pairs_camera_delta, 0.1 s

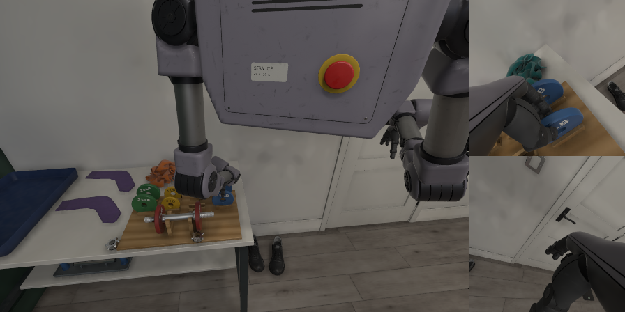R 625 -30 894, 2 86 51, 31 -49 82, 96, tips 15 -12 123, 26 105 124, 5 106 125, -16 106 122, -40 102 103. L -56 176 1060, 3 91 42, 9 42 -91, 10, tips 15 -30 124, 21 -55 125, 5 -55 125, -11 -55 122, -29 -52 110. Base. Camera 1590, -2 -86 -51

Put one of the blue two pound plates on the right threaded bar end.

R: position x=+0 y=+0 z=+0 | L: position x=+0 y=+1 z=-1 rotation rx=-0.1 ry=-0.1 rz=-0.1 grip=-10 thumb thumb_x=+5 thumb_y=-36 thumb_z=-16 index index_x=-2 index_y=+19 index_z=-9 middle middle_x=+0 middle_y=+10 middle_z=-5 ring ring_x=+1 ring_y=+8 ring_z=-4 little little_x=+0 little_y=+1 little_z=+0 | base forward=+0 left=+0 turn_left=+0.0
